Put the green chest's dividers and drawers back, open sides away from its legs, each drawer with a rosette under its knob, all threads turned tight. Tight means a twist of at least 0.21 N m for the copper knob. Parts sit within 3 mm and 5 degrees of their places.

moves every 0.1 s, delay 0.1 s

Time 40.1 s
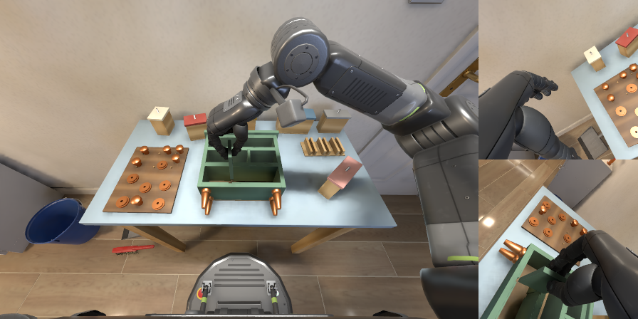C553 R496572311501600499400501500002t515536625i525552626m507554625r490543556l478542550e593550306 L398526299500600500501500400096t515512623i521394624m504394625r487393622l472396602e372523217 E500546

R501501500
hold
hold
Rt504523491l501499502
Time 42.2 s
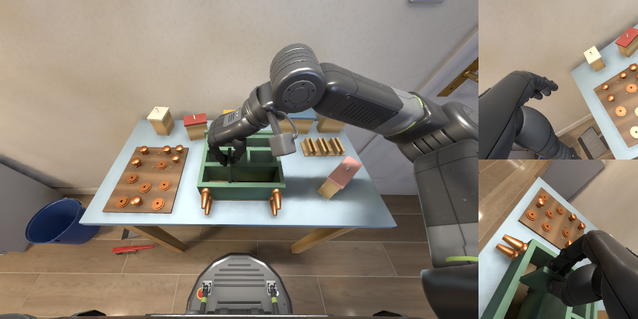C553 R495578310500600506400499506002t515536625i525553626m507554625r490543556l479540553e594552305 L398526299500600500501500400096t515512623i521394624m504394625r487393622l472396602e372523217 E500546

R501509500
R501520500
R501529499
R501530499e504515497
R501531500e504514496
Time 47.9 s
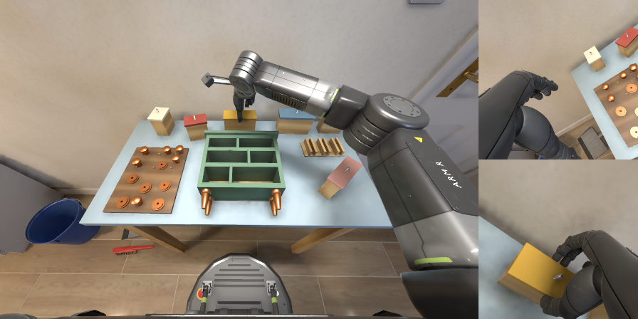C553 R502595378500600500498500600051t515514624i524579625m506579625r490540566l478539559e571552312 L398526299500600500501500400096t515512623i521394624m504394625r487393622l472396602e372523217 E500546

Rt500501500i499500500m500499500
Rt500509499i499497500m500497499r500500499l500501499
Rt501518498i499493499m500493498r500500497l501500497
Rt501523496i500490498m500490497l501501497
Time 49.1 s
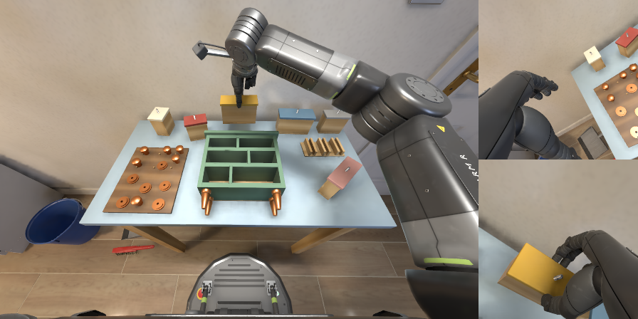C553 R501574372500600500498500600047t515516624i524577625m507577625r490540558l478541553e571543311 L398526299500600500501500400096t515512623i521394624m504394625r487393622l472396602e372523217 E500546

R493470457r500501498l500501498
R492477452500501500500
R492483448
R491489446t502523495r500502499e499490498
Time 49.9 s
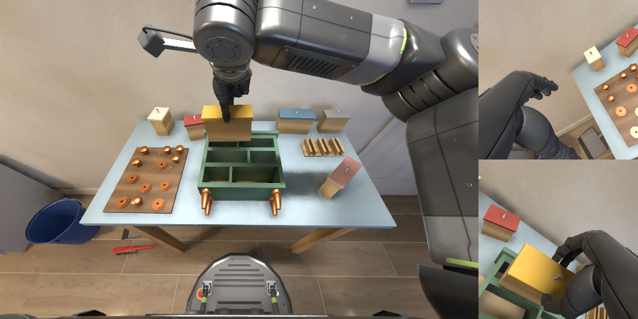C553 R494561333500600501499499600046t515516624i524577625m507577625r490543556l478542551e573529308 L398526299500600500501500400096t515512623i521394624m504394625r487393622l472396602e372523217 E500546

R497516480e496500501
R499519490
R501515497
R501507499
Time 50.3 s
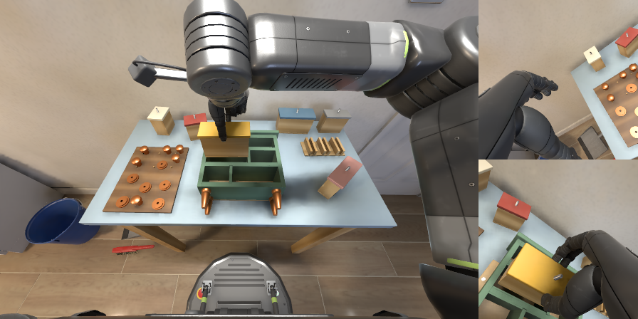C553 R493567326500600500500500600046t515516624i524577625m507577625r490543556l478542551e572526308 L398526299500600500501500400096t515512623i521394624m504394625r487393622l472396602e372523217 E500546

hold
hold
R501504499500500501500
R501508500500500502500
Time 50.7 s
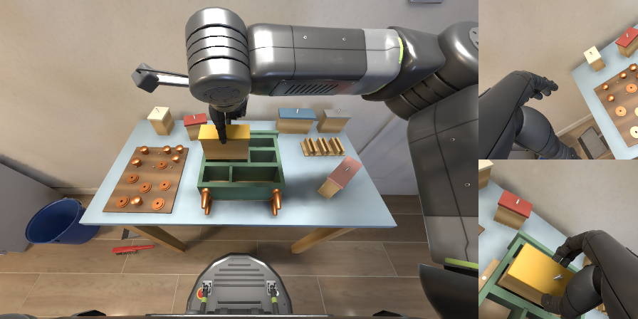C553 R493569326500600500500500600046t515516624i524577625m507577625r490543556l478542551e572527308 L398526299500600500501500400096t515512623i521394624m504394625r487393622l472396602e372523217 E500546

R501511500
R501509500
R501506499
hold
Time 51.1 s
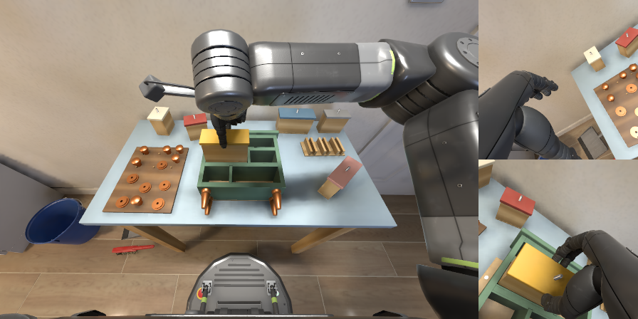C553 R493573326498600500500500600046t515516624i524577625m507577625r490543556l478542551e573530309 L398526299500600500501500400096t515512623i521394624m504394625r487393622l472396602e372523217 E500546

hold
hold
R501511500
R501524500
R501534499
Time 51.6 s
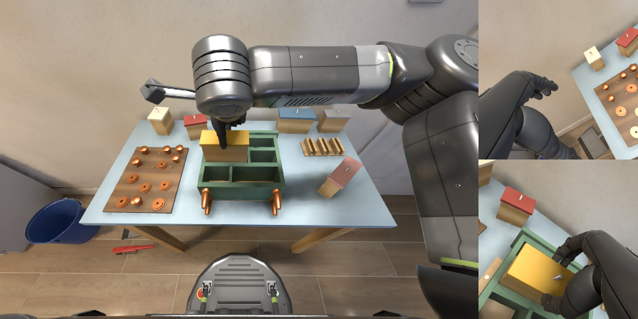C553 R492575326498600500500500600046t515516624i524577625m507577625r490543556l478542551e573531309 L398526299500600500501500400096t515512623i521394624m504394625r487393622l472396602e372523217 E500546

R501535499e499516503
R501529499
R501518500
R501509499
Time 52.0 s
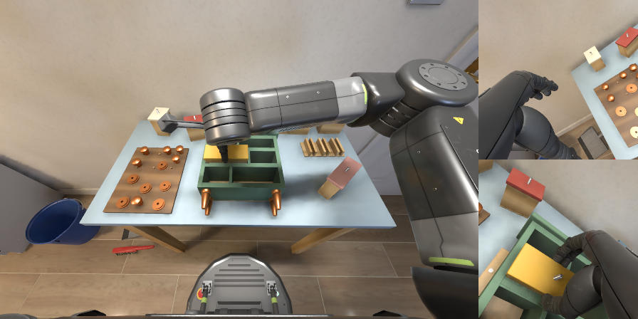C553 R492589326498600500500500600046t515516624i524577625m507577625r490543556l478542551e573539310 L398526299500600500501500400096t515512623i521394624m504394625r487393622l472396602e372523217 E500546

hold
hold
Rt502517498i500491499m499492499
Rt501506500i500497500m500497500
Rt500499500i500501500m500501500
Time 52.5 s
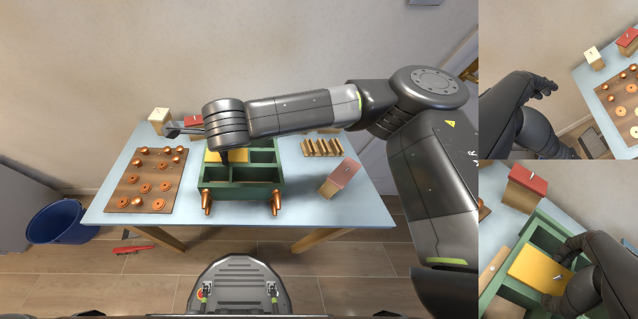C553 R492592326498600500500500600047t516515624i524577626m506577625r490543556l478542551e573540311 L398526299500600500501500400096t515512623i521394624m504394625r487393622l472396602e372523218 E500546

Rt500499500
Rt500499500i500502500m500502500
R501498500t500498500i500502500m500502500
R501492500t500495500i500506500m500506500r500499501l500499501
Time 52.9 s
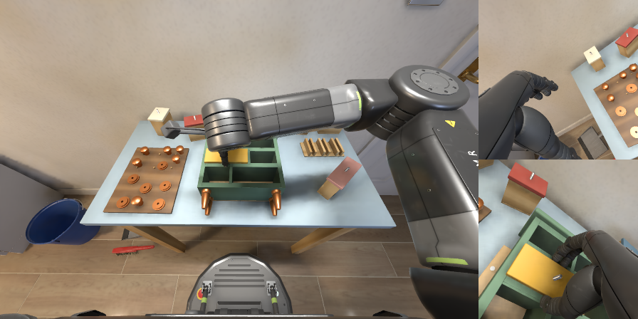C553 R492591326498600500500500600051t515513625i524579626m507579625r490543556l478542551e573540311 L398526299500600500501500400096t515512623i521394624m504394625r487393622l472396602e372523218 E500546

R502484500t500490500i500510500m500511500r500499502
R504476502t500492500m500509500r500498506l501498505
R508473505m500505500r500499504l501499504
R516480512r500499507l501498504
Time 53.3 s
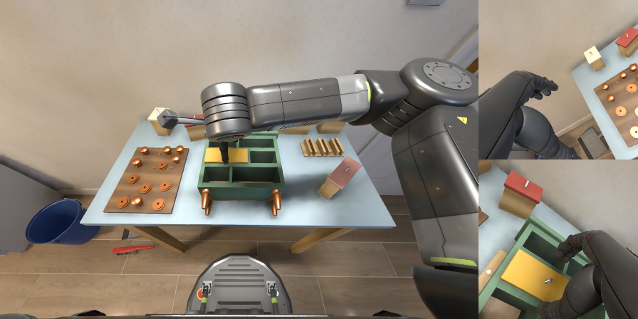C553 R493585327498600500500500600070t515504625i524589626m507590625r490541560l478540554e573537310 L398526299500600500501500400096t515512623i521394624m504394625r487393622l472396602e372523218 E500546

R524488519l501499503
R535495528r500499504
R541498533l500500502e536503489
R544499535500501500500e536502487
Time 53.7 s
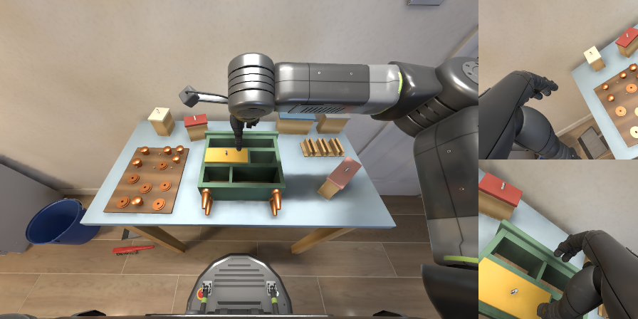C553 R504580336498600500500500600071t515503625i524590626m507590625r490540565l479539558e583536308 L398526299500600500501500400096t515512623i521394624m504394625r487393622l472396602e372523218 E500546

R545499536l500500501
R543499535l500501501
R543500535500501499500
R544499536
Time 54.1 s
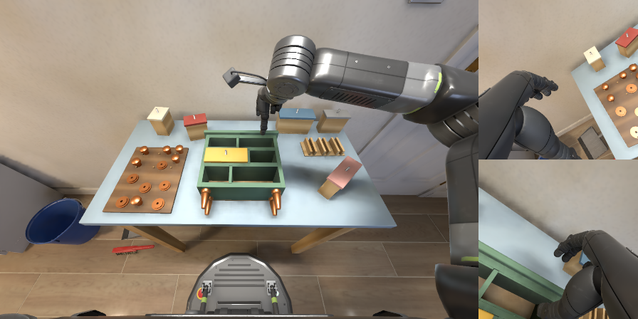C553 R521580351499600500501500600071t515503625i524590626m507590625r490540566l479539559e596538302 L398526299500600500501500400096t515512623i521394624m504394625r487393622l472396602e372523217 E500546

R544499535
R544499535501501500500e516503490
R543499535e512502492
R544499535e509502494
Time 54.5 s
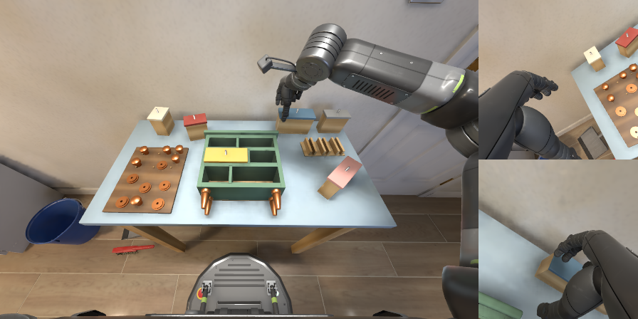C553 R539580366499600500502500600071t515503625i524590626m507590625r490540566l479539559e604540298 L398526299500600500501500400096t515512623i521394624m504394625r487393622l472396602e371523217 E500546

R542501533500501499500
R535504527
R525509520
R515514511
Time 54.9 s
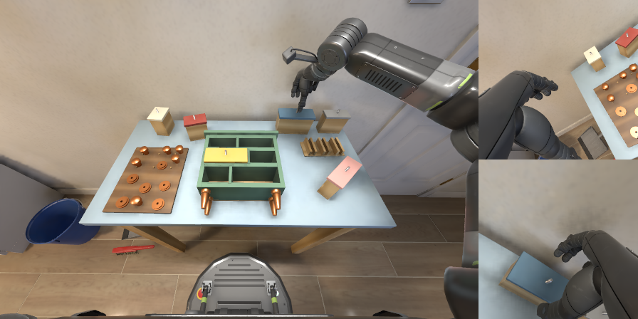C553 R554581379500600499503501600071t515503625i524590626m507590625r490540566l479539559e607542296 L398526299500600500501500400096t515512623i521394624m504394625r487393622l472396602e371523217 E500546

R507515504
R502510500
hold
hold
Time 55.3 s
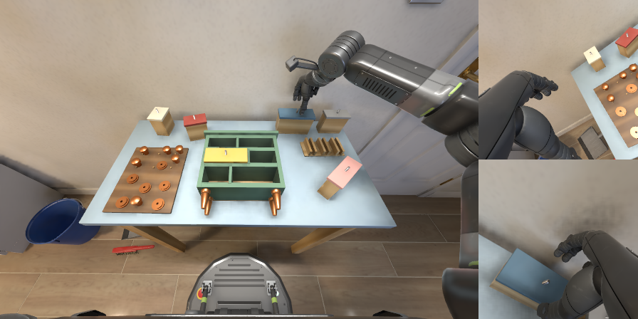C553 R556586381500600500503500600071t515503625i524590626m507590625r490540566l479539559e607545296 L398526299500600500501500400096t515512623i521394624m504394625r487393622l472396602e371523217 E500546

R501499499
hold
R501503499
R501510498500501501500
R501517498
R501520499
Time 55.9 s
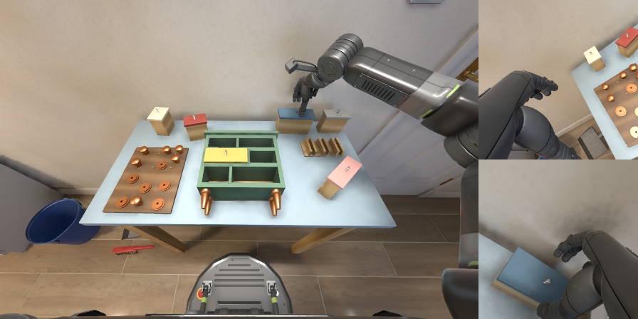C553 R556588381500600500503500600071t515503625i524590626m507590625r490540566l479539559e608546296 L398526299500600500501500400096t515512623i521394624m504394625r487393622l472396602e371523217 E500546

R500517499
hold
R501501499
hold
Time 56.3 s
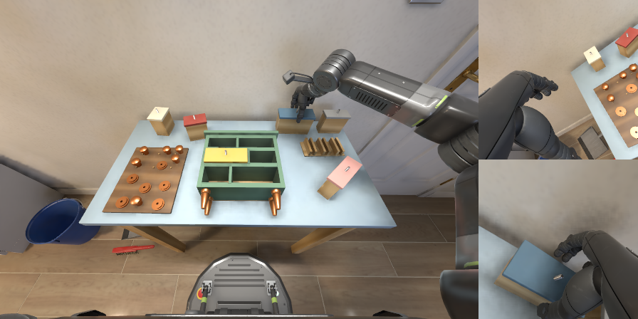C553 R556595380500600500504500600071t515503625i524590626m507590625r490540566l479539559e608549296 L398526299500600500501500400096t515512623i521394624m504394625r487393622l472396602e371523217 E500546

hold
Rt500504500i500496500m500495500
hold
Rt500504500i500496500m500495500
Rt499504500i500496500m500495500
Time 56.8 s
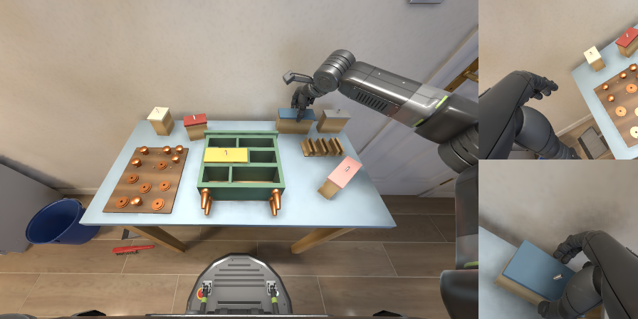C553 R556595380500600500504500600064t516506625i524586626m507586625r490540566l479539559e608549296 L398526299500600500501500400096t515512623i521394624m504394625r487393622l472396602e371523217 E500546

Rt499504500i500496500m500495500
Rt500504500i500496500m500495500
Rt500504500i500495500m500495500
Rt500499500i500495500m500500499
Rt500500499i500500499m500499500
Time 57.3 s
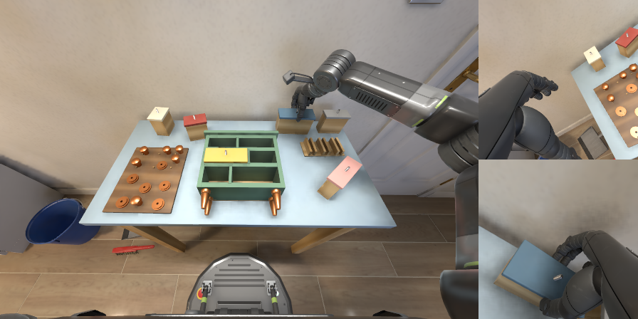C553 R556595380500600500504500600055t515510625i524580626m507580626r490540566l479539559e608549296 L398526299500600500501500400096t515512623i521394624m504394625r487393622l472396602e371523217 E500546

Rt501509499i499497499m500496499r500500499l500500499
Rt501519498i499494499m500491498r500500497l500500497
Rt501523497i499490499m499489497l501500497
R501494499r500500497
R500485499t501523497i499488499m500487497r500500497l501501498
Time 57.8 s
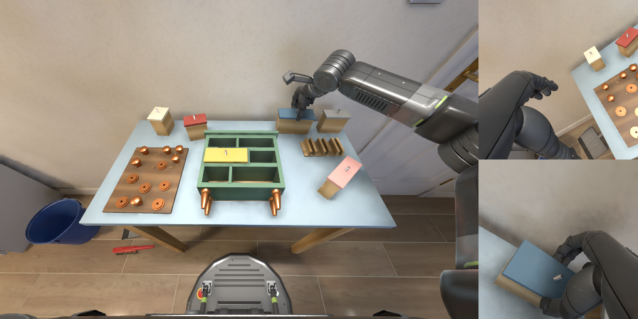C553 R556595380500600500504500600053t515512624i523580625m506580625r491540563l479539557e608549296 L398526299500600500501500400096t515512623i521394624m504394625r487393622l472396602e371523217 E500546

R499472497l500500498e500485499
R497462493r500500497l500500498e500479498
R492455486r500500497l500500498
R487457478
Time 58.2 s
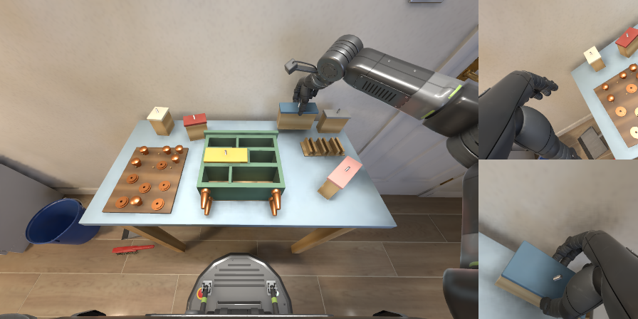C553 R556586379499600500504500600052t515511624i523579625m507579625r491540560l479540554e608544296 L398526299500600500501500400096t515512623i521394624m504394625r487393622l472396602e371523217 E500546

R482463469r499501498l500501498
R478467463500499500500
R474472458
R472477454500499500500r500501499l500501499e500484496
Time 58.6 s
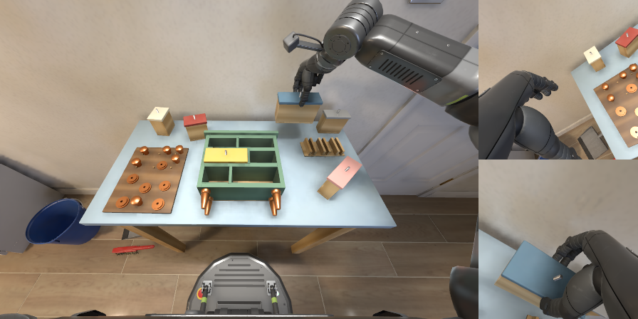C553 R549570368500600500504500600052t515511624i523579625m507579625r490540557l479541552e609537294 L398526299500600500501500400096t515512623i521394624m504394625r487393622l472396602e371523217 E500546

R471483452e498486498
R470487451e495485500
R469491451499499500500i500490499r500502499
R469493452
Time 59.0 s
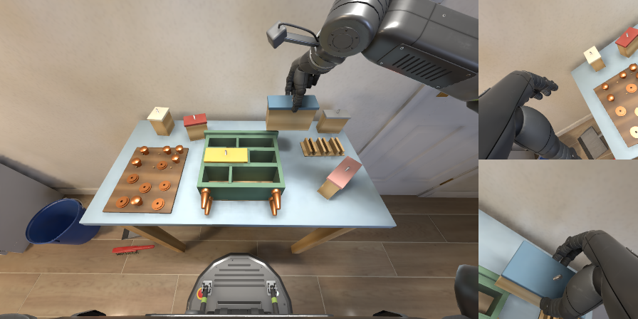C553 R537563349500600501503499600052t515511624i523579625m507579625r490541557l478542551e608531293 L398526299500600500501500400096t515512623i521394624m504394625r487393622l472396602e371523217 E500546

R469495451499499500500
R469497450
R470498452499499500500e479483508
R471499453e476481508
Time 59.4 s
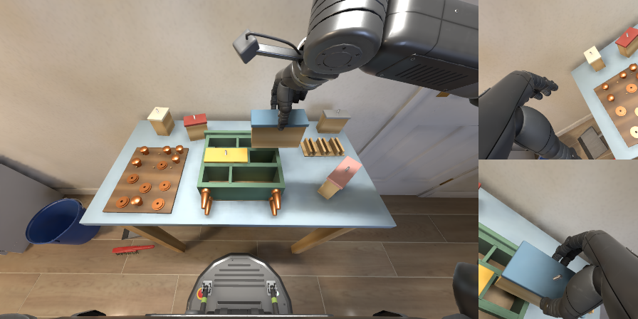C553 R524561329500600501502499600053t515511624i524579625m507579625r490543556l478542551e602526296 L398526299500600500501500400096t515512623i521394624m504394625r487393622l472396602e371523217 E500546

R476502460500499500500
R483509470
R490516483
R496519492
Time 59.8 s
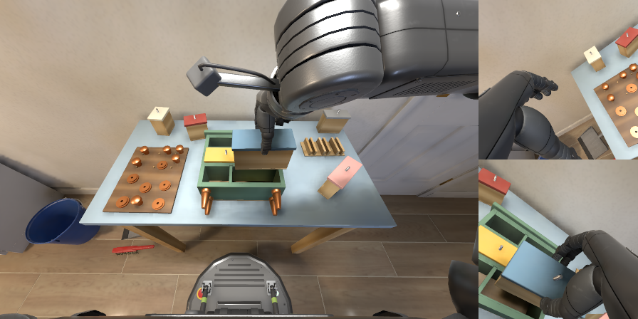C553 R515562312500600501500499600053t515511624i524579625m507579625r490543556l478542551e593520299 L398526299500600500501500400096t515512623i521394624m504394625r487393622l472396602e372523218 E500546

R499516498
R501508499499499501500
R501501500
hold
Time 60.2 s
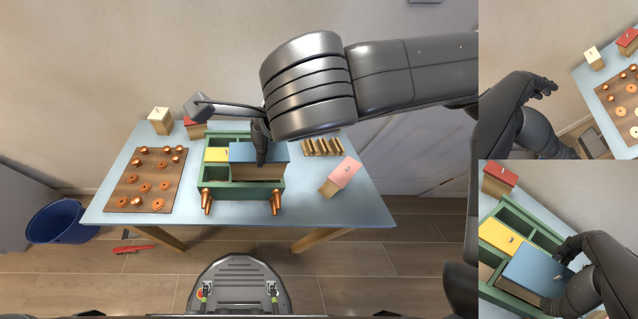C553 R513569310500600500500500600053t515511624i524579625m507579625r490543556l478542551e591523301 L398526299500600500501500400096t515512623i521394624m504394625r487393622l472396602e372523217 E500546

hold
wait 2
R501500501
hold
hold
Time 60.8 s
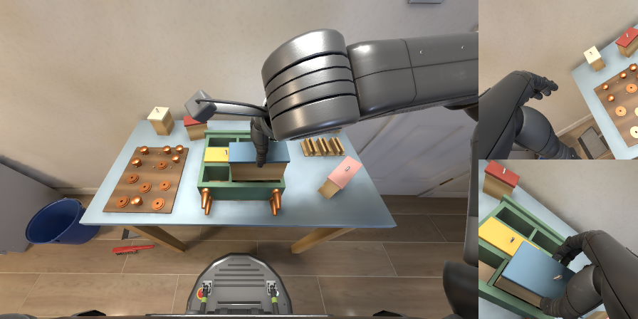C553 R513569310500600500500500600053t515511624i524579625m507579625r490543556l478542551e591523301 L398526299500600500501500400096t515512623i521394624m504394625r487393622l472396602e372523217 E500546

hold
R502503500500501501500
R503507499501502502500
R503510499
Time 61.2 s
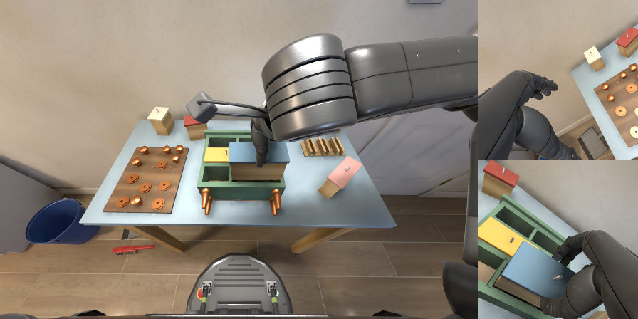C553 R513570311499600500501500600053t515511624i524579625m507579625r490543556l478542551e592524301 L398526299500600500501500400096t515512623i521394624m504394625r487393622l472396602e372523217 E500546

R502509499500500501500
R501506500
hold
hold
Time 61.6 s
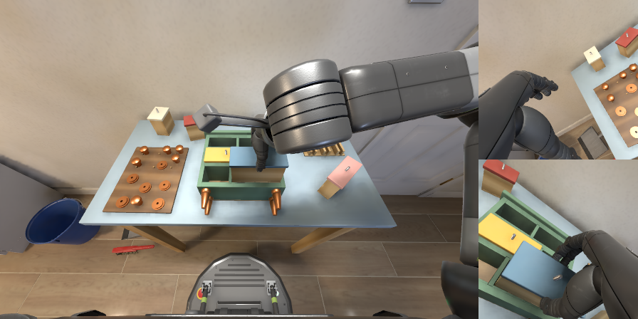C553 R513573311498600500501500600053t515511624i524579625m507579625r490543556l478542551e592526301 L398526299500600500501500400096t515512623i521394624m504394625r487393622l472396602e372523217 E500546

hold
R501512500t503523497m499488498
R501525500
R502534500
R502534500e497516505
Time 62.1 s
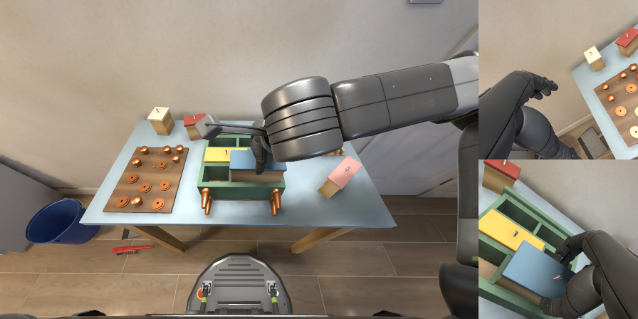C553 R513578311498600500501500600053t515511624i524579625m507579625r490543556l478542551e592529303 L398526299500600500501500400096t515512623i521394624m504394625r487393622l472396602e372523218 E500546

R501528500
R500519499
R501509499
hold
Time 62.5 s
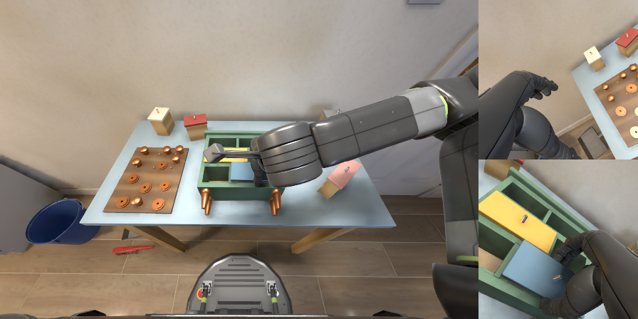C553 R514590311498600500501500600053t515511624i524579625m507579626r490543556l478542551e591535304 L398526299500600500501500400096t515512623i521394624m504394625r487393622l472396602e372523218 E500546

hold
R501499500t501518498i499492499m499491498
Rt500506500i500497500m500497500
Rt500499500i500501500m500501500
Rt500499500i500502500
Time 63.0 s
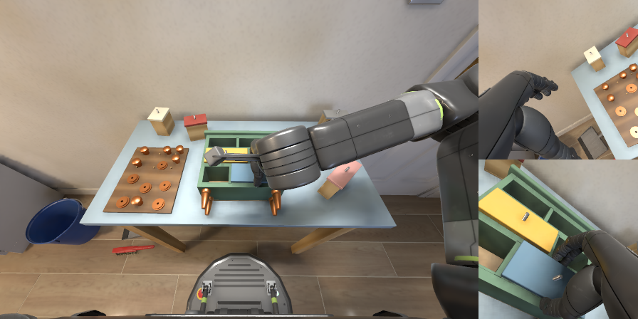C553 R514591311498600500501500600053t515511624i524579626m507579626r490543556l478542551e591536305 L398526299500600500501500400096t515512623i521394624m504394625r487393622l472396602e372523218 E500546

Rt500499500i500502500m500502500
R501498500t500498500i500502500m500502500
R501492500t500495500i500506500m500507500r500499501l500499501
R501485500t500496500i500506500m500507500r500499502l500500503
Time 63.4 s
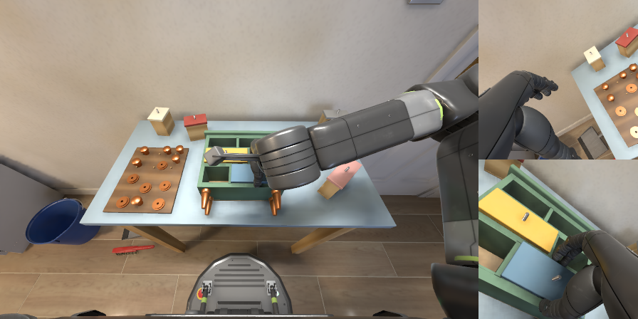C553 R514591311498600500501500600058t515508624i524581626m507581626r490543556l478542551e591536305 L398526299500600500501500400096t515512623i521394624m504394625r487393622l472396602e372523218 E500546

R499477502t500499500m500505500r500498506l500499504
R496473505500499500500m500501500r500499504l501497504
R490477512500498500500i499500500r500497504l501498504
R483486520500497500500r500498503l501499504
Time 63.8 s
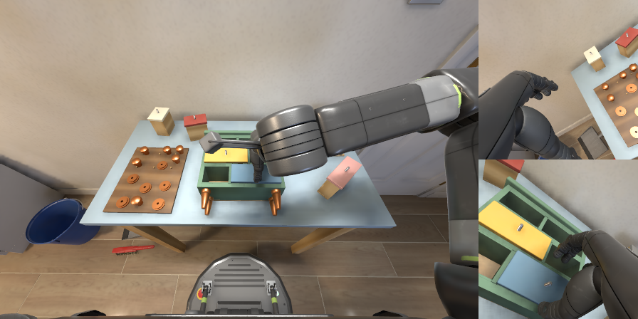C553 R513583312498600500500500600067t515505624i524587626m507588626r490541561l478540555e591532304 L398526299500600500501500400096t515512623i521394624m504394625r487393622l472396602e372523218 E500546

R475494530500496500500r500499503
R469498537500495500500e475500509
R466500541500495500500r500501501l500500501
R465499542501495500500r500501501
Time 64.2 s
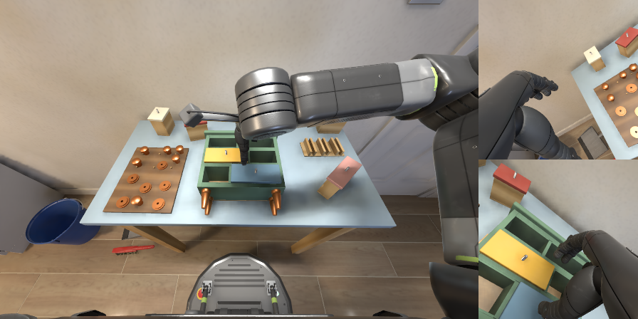C553 R503579323498600500495500600066t515506624i523587626m507587626r490539564l479539559e584531306 L398526299500600500501500400096t515512623i521394624m504394625r487393622l472396602e372523218 E500546

R465499542501495500500r500501501
R465499542501495500500r500501501
R466499541501495500500
R465500541501494500500e463505505
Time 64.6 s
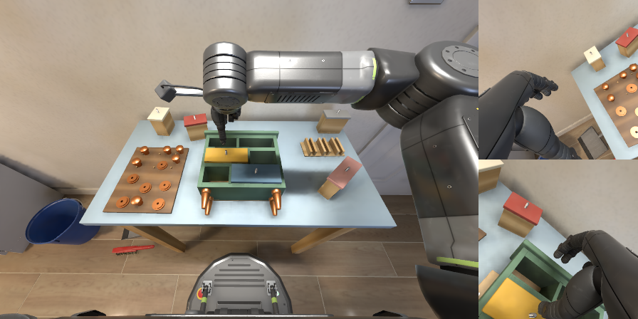C553 R488579340499600500488500599066t515506624i523587626m507587626r490540565l479539560e571533309 L398526299500600500501500400096t515512623i521394624m504394625r487393622l472396602e372523217 E500546

R465500541501494500500e461504503
R465499541501495500500e457505501
R466499540501495500500e454507499
R468500538501495500500
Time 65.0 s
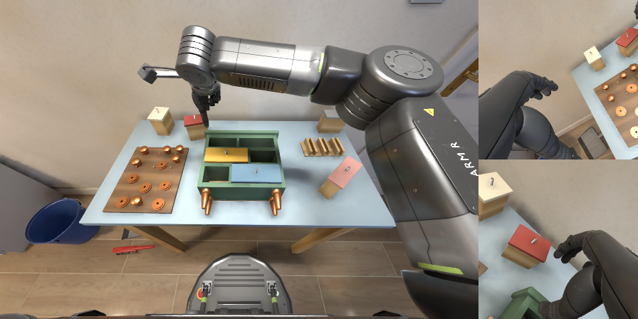C553 R473579356500600499480501598066t515506624i523587626m507587626r490540566l479539560e555534311 L398526299500600500501500400096t515512623i521394624m504394625r487393622l472396602e372523217 E500546

R475505530501496501500
R483511520501498501500
R491515511
R497516504501499500500
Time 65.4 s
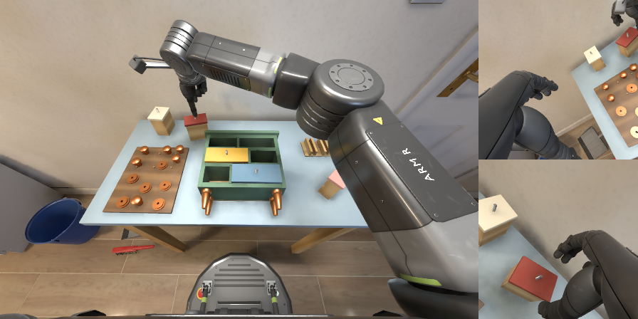C553 R462581369500600499475501597066t515506624i523587626m507587626r490540566l479539560e540538309 L398526299500600500501500400096t515512623i521394624m504394625r487393622l472396602e372522217 E500546

R500511500
hold
hold
hold
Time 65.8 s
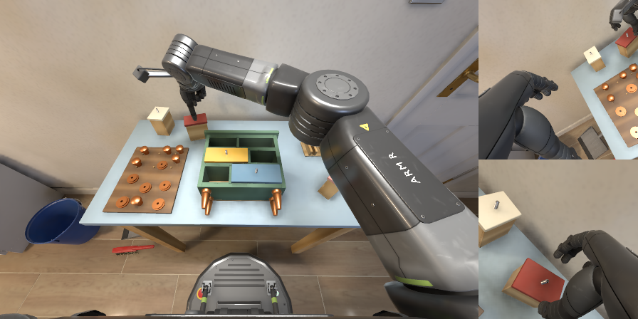C553 R461586370500600500474500597066t515506624i523587626m507587626r490540566l479539560e538541309 L398526299500600500501500400096t515512623i521394624m504394625r487393622l472396602e372522217 E500546

hold
hold
hold
R501498498
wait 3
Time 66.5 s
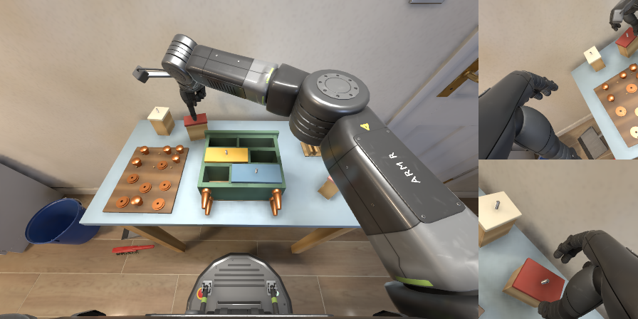C553 R461586370500600500474500597066t515506624i523587626m507587626r490540566l479539560e538541309 L398526299500600500501500400096t515512623i521394624m504394625r487393622l472396602e372522217 E500546

R501506499
R500515498500500501500
R500521498
R501519499
R501512499
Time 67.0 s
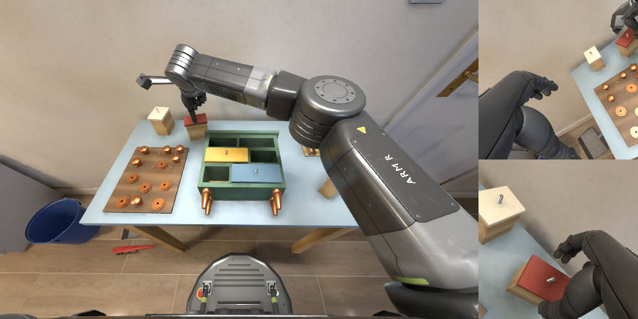C553 R461591370500600500474500597066t515506624i523587626m507587626r490540566l479539560e539544309 L398526299500600500501500400096t515512623i521394624m504394625r487393622l472396602e372522217 E500546

hold
hold
hold
R501499499t500505500i500496500m500495500
hold
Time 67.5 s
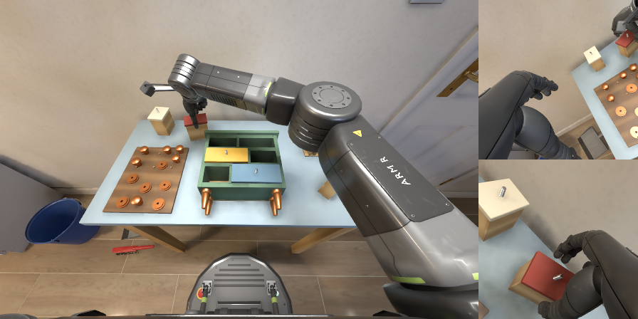C553 R461595370500600500474500597066t515506624i523587626m507587626r490540566l479539560e539546310 L398526299500600500501500400096t515512623i521394624m504394625r487393622l472396602e372522217 E500546

Rt500505500i500496500m500495500
Rt500504500i500496500m500494500
Rt500504500i500495500m500494500
Rt500504500i500495500m500494500
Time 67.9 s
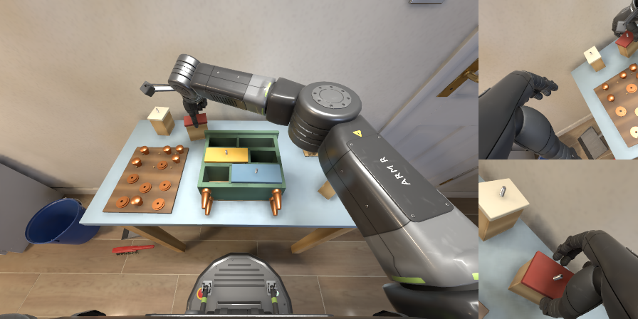C553 R461595370500600500474500597055t515511624i523582626m507581626r490540566l479539560e539546310 L398526299500600500501500400096t515512623i521394624m504394625r487393622l472396602e372522217 E500546

Rt500504500i500495500m500494500
Rt500499500i500495500m500499499
Rt500501500i500499500m500498499
Rt500510499i500497499m499495498r500500499l500500499
